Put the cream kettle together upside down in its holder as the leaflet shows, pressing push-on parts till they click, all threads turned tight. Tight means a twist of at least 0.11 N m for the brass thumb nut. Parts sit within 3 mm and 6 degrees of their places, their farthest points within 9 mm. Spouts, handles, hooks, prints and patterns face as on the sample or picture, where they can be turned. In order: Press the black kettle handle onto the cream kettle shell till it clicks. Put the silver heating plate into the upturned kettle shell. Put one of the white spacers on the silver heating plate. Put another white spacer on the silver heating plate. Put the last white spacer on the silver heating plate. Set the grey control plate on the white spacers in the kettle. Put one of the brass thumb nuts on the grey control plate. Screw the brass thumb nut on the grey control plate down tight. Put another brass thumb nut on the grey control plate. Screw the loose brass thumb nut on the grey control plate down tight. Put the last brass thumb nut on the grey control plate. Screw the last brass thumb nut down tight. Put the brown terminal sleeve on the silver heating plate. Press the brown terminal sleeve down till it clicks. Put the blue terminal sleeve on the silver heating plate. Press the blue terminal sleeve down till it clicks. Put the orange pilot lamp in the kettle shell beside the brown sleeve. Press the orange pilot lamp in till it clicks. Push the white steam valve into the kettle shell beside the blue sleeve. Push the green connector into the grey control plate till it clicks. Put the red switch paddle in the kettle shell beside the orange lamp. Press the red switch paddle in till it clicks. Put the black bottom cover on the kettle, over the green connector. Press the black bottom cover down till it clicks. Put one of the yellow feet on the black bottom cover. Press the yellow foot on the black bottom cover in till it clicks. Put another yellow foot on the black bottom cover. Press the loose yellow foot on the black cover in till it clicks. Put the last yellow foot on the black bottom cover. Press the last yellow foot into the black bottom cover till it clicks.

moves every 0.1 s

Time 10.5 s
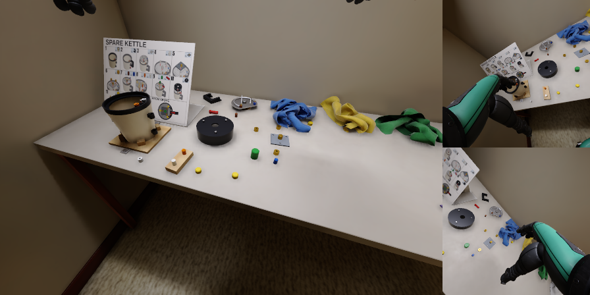C542 R556494329500600501498499600096t515488623i521606624m504606625r487607622l472604602e606497257 L455498302501600500502500400096t515512623i521394624m504394625r487393622l472396602e390495248 E499525

hold
B502501498
B507503492
B514506483
B521509475
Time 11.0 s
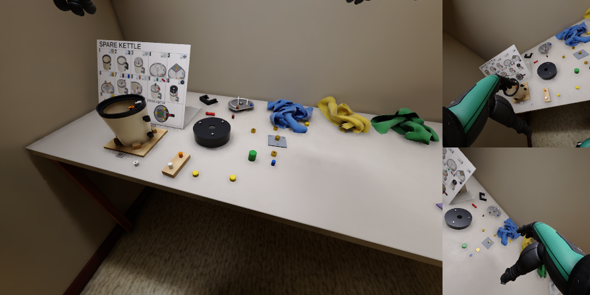C541 R556494329500600501498499600096t515488623i521606624m504606625r487607622l472604602e606497258 L455498302500600501502501400096t515512623i521394624m504394625r487393622l472396602e389495246 E499525

B528512468
B533514462
B536515458
B537515456
B537515456
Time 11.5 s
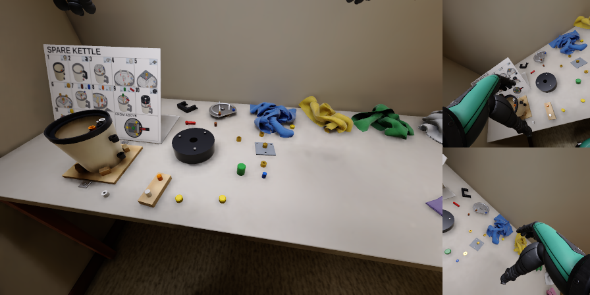C542 R556494329500600501498499600096t515488623i521606624m504606625r487607622l472604602e606497257 L455498302501600500502500400096t515512623i521394624m504394625r487393622l472396602e390495244 E499525

B536515458
B533514461
B529512466
B523510472
R501499498 B517507480
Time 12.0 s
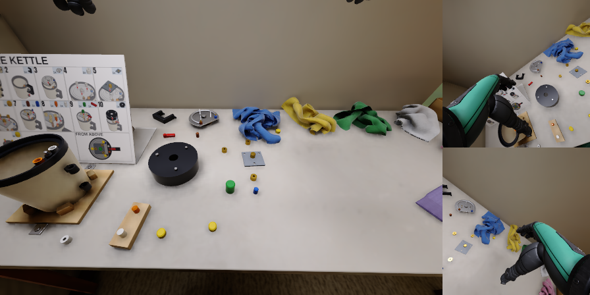C542 R556494329500600500498500600096t515488623i521606624m504606625r487607622l472604602e606497256 L455498302501600500502500400096t515512623i521394624m504394625r487393622l472396602e390495245 E499525

B510504488
hold
hold
hold
hold
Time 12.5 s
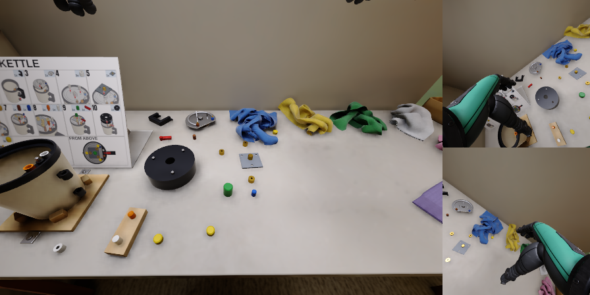C541 R556494329500600501498499600096t515488623i521606624m504606625r487607622l472604602e606497257 L455498302501600500502500400096t515512623i521394624m504394625r487393622l472396602e389495248 E499525

hold
E501500
E516503
E544509
E579516
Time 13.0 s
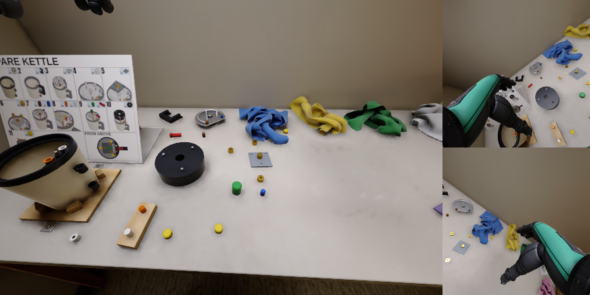C542 R565494324500600501507499600096t515488623i521606624m504606625r487607622l472604602e608497248 L462498306501600500493500400096t515512623i521394624m504394625r487393622l472396602e392495257 E505526

E609522
E625525
E624525
E606521
E572515
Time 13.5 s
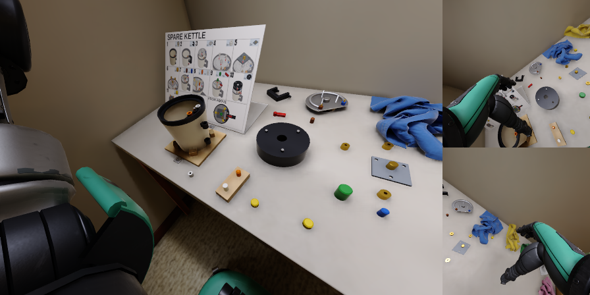C545 R607493274500600500560500580096t515488623i521606624m504606625r487607622l472604602e603496186 L512496315500600500440500420096t515512623i521394624m504394625r487393622l472396602e426494312 E539533

hold
hold
hold
hold
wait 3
Lm500503500
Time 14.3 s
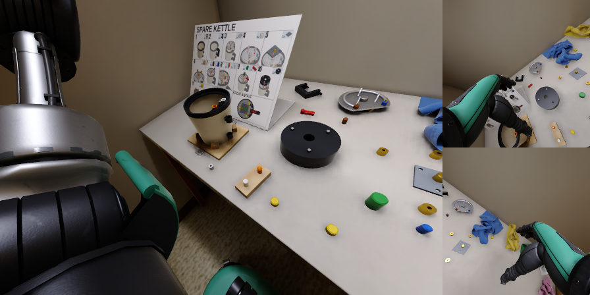C545 R611493264500600500567500574096t515488623i521606624m504606625r487607622l472604602e599496178 L520496314500600500433500426096t515512623i521394624m504394625r487393622l472396602e434494319 E544534

Li498500500m500520498r500513502l500503502
Li496500500m500547483r500546492l502524507
Li495500500m502555459r502561468l506556494
Lm502539454r503549450l507561465
Li498500500m502515468r502520455l504537454
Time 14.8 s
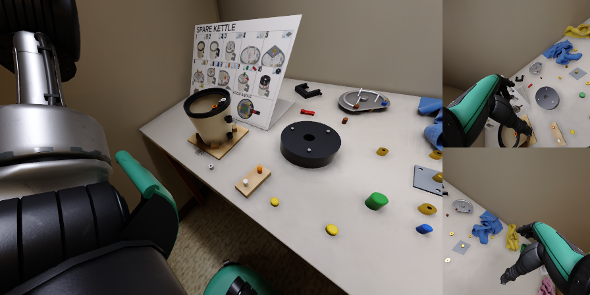C545 R611493264500600500567500574096t515488623i521606624m504606625r487607622l472604602e599496178 L520496314500600500433500426071t515512623i516396624m506455582r490459582l478460584e434494319 E544534

Lr501504476l501509465
Lm500500496l500500488
Lr500500498l501500498
Rm500497500 Lr500500498l501500498
Ri498500500m500480498r500487501l500497502 Ll500499497
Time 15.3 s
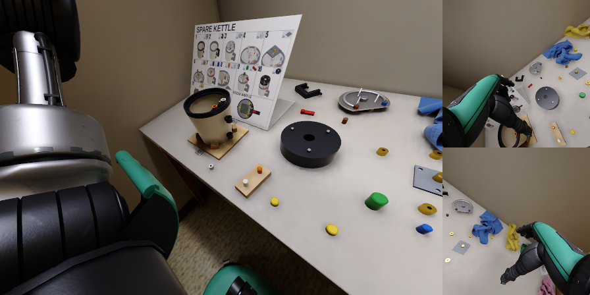C545 R611493264500600500567500574096t515488623i521606624m504604625r487606622l472604602e599496178 L520496314500600500433500426072t515512623i515394624m506456574r490460567l479462561e434494319 E544534

Ri496500500m501453483r500460494l502476507
Ri495500500m502445459r502439468l506444494 Ll500499499
Rm502461454r503450451l507439465
Ri498500500m501485468r502476457l504463454
Rr501495478l501491465
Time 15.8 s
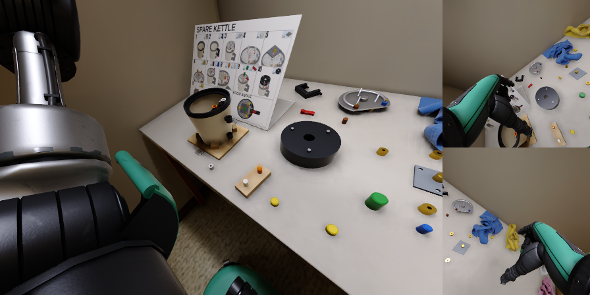C545 R611493264500600500567499574072t515488623i516605624m506544577r490540573l478537568e599496178 L520496314500600500433500426072t515512623i515394624m506456574r490460566l478461560e434494319 E544534

Rm500500496l500500488
Rr500500495l501501495
R499500500r500501496
R496500503501499501500
R491502506501497502500
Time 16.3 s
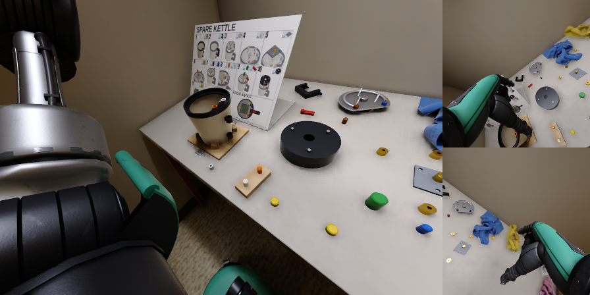C545 R610493265499600501566500575072t515488623i515605624m506544574r490540567l479539560e599496178 L520496314500600500433500426072t515512623i515394624m506456574r490460566l478461560e434494319 E544534

R485504510502495504500e499498501
R478505514503494506500e498497501
R472505517504493508500e498496502
R465507519504491511500e499497503
R458508520504490513500e499497503
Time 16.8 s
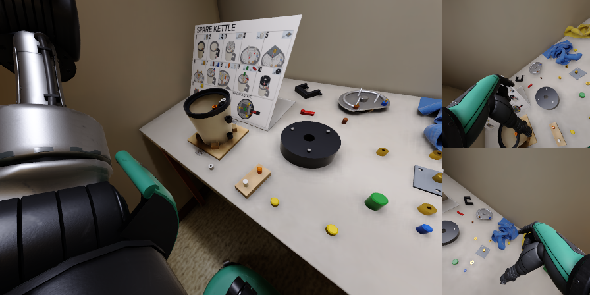C545 R596496273485599505556504583072t515488623i515606624m506544574r490540567l479539560e598495179 L520497314500600500433500426072t515512623i515394624m506456574r490460566l478461560e434494319 E544534

R452510520504490516500e498497504
R446509520504490519500e498497504
R441508519504490522500e498496505
R436506517504491525500e497494505
R433504514502493528500e497495505
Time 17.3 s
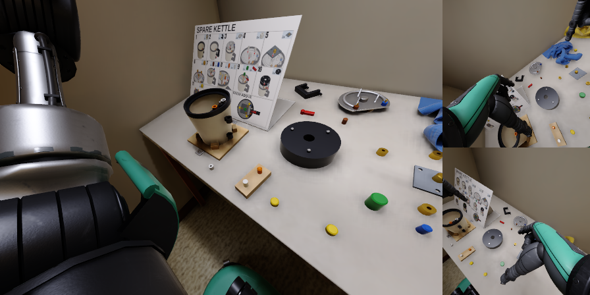C545 R564500283450586505537516592072t515488623i515606624m506544574r490540567l479539560e597492181 L520497314500600500433500426072t515512623i515394624m506456574r490460566l478461560e434494319 E544534

R432501511500495532500e497495506
R433497510498497535500e497495506
R436494509496500537500e496494506
R441491509493504539500e496494506
R449488510490507541500e496495506
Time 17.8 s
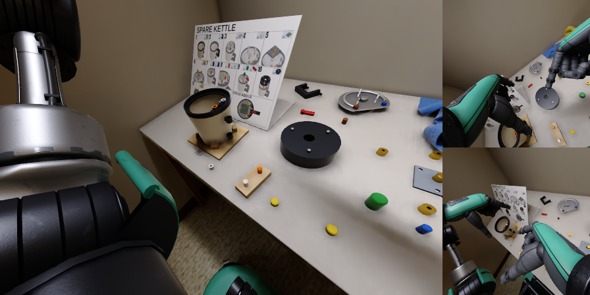C545 R530496287408540501519541589072t515488623i515606624m506544574r490540567l479539560e595489185 L520497314500600500433500426072t515512623i515394624m506456574r490460566l478461560e434494319 E544534

R458488513487511542500e495494506
R469490519483515542500e495494507
R480491524480519542500e495494507
R492494530477523543500e496495508
R505499535474527545500e497497509
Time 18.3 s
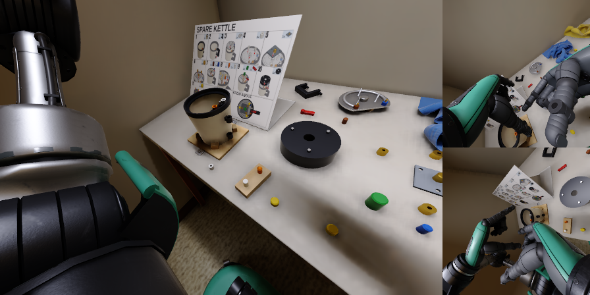C545 R519489300409472531499576565072t515488623i515606624m506544574r490540567l479539560e592486188 L520496314500600500433500426072t515512623i515394624m506456574r490460566l478461560e434494319 E544534

R517506537472530545500e498499510
R526516537469532546500e500501511
R533524534466534547500
R537530529465536549500
R539530522465536551500
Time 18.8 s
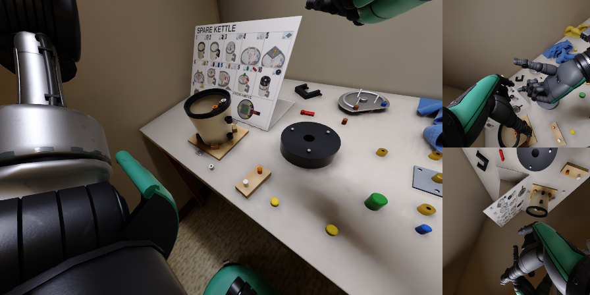C545 R537500320482460590455584529072t515488623i515606624m506544574r490540567l479539560e593487195 L520497314500600500433500426072t515512623i515394624m506456574r490460566l478461560e434494319 E544534

R538526515468536554500e507514516
R533519508471535555500e510520517
R528519499472533554500e512525516
R522519491473531552500e510523514
R515519484473529549500e510524513
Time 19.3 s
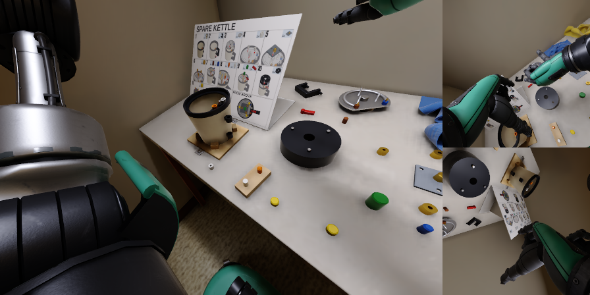C545 R554513321546529584413532537072t515488623i515606624m506544574r490540567l479539560e597497202 L519496314500600500433500426072t515512623i515394624m506456574r490460566l478461560e434494319 E544534

R509518479473527546500e509523511
R504518475473525541500e507522511
R500515473474522537500e506521509
R498511472475519533500e505519507
R497508472477516528500e505518504
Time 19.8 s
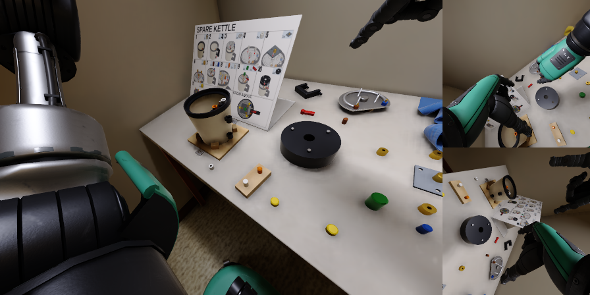C545 R554523305530588538424498565072t515488623i515606624m506544574r490540567l479539560e601508207 L519496314500600500433500426072t515512623i515394624m506456574r490460566l478461560e434493319 E544534

R496504474479514524500e504516504
R496501476481512520500e503513503
R497500479483509516500e502512504
R498499482486507513500e501509504
R499499486489505510500e501507502
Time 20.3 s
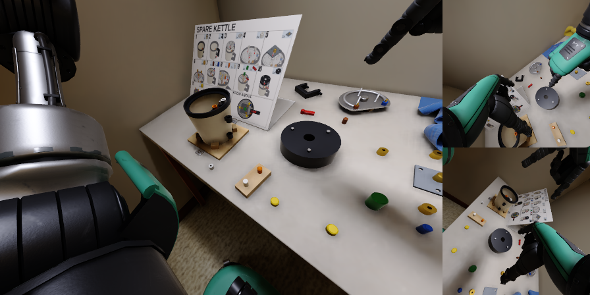C545 R552524293504600506437498578072t515488623i515606624m506544574r490540567l479539560e603515208 L519496314500600500433500426072t515512623i515394624m506456574r490460566l478461560e434494319 E544534

R500499490492503506500e501506501
R500499495496502503500
hold
R499499500
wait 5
R499499499
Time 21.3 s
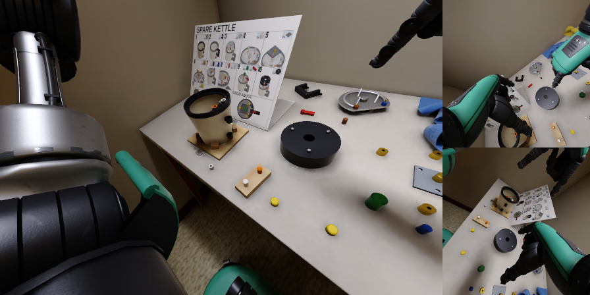C545 R552524291500600500439500579072t515488623i515606624m506544574r490540567l479539560e603517209 L520497314500600500433500426072t515512623i515394624m506456574r490460566l478461560e434494319 E544534

hold
hold
hold
L501498501500497500500t500495502i500505502
L503497503500493500500t500476505i500523505m500500498r500499498l501500498
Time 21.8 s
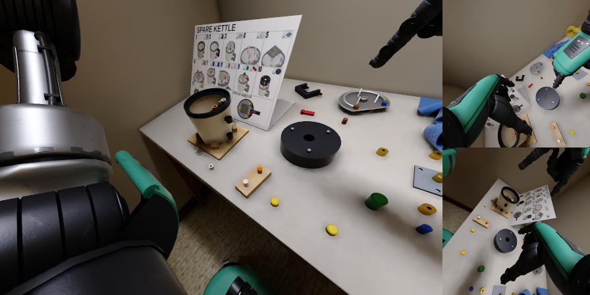C545 R551524291500600500439500579072t515488623i515606624m506544574r490540567l479539560e603517209 L520496314501600500435500424067t515509624i515398625m506456574r490460566l478461560e435493319 E544534

L505496506500489500500t500496501i500504501m500501500r500499500l501500500
L506497508500486501500t500504499i500495499r500500501
L508501510500484501500m500500501l500500501
L511506511501482500500
L513514514501480500500
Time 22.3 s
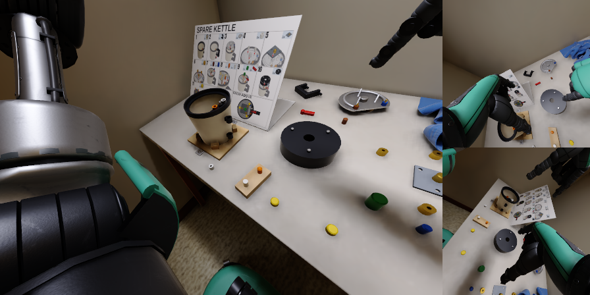C545 R551524291500600500439500579072t515488623i515606624m506544574r490540567l479539560e603517209 L524497319500600500458500409066t515509624i515399625m506457574r490460566l479461560e441490318 E544534

L514521515501480500500
L514528517500480501500e514499501
R500500500 L515533517501481500500e515500502
L515534517501481500500e517502503
L516535517501481500500e521503504
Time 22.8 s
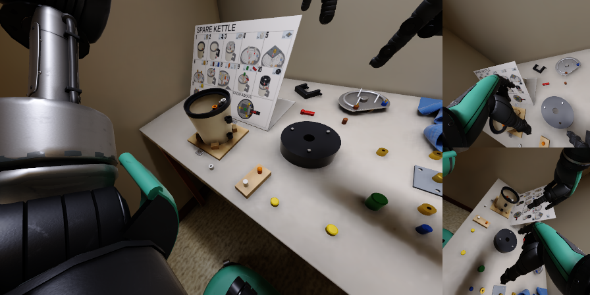C545 R551524291500600500439500579072t515488623i515606624m506544574r490540567l479539560e603517209 L532513328499600500492500400066t515509624i515399625m506456574r490460566l479461560e449489319 E544534

L517536519500480500500e524505504
L519537521501481500500e526507504
L522539524501484500500e528509504
L526539528500488500500e529511504
L528536531500493500500
